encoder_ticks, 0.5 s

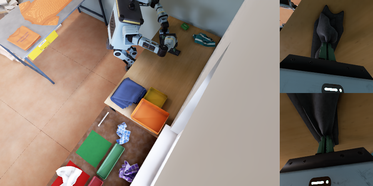R joints 105 41 -104 98 63 -76 105, 542 -256 29, 22 -20 -95, 65 76 0, 3. L joints 104 4 -102 84 81 -77 -13, 452 -44 26, 0 0 -100, 100 -9 0, 3. Torso joints 437. Base. Camera -30 -1452 1725, 4 39 -92, 99 -17 -3
3245,2517,866,3165,2769,1184,3241,3,3226,2095,889,3009,2973,1172,1904,3,437,0,0,2048

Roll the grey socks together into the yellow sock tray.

3240,2519,866,3162,2766,1196,3234,0,3219,2093,885,3004,2967,1177,1904,0,437,0,0,2048
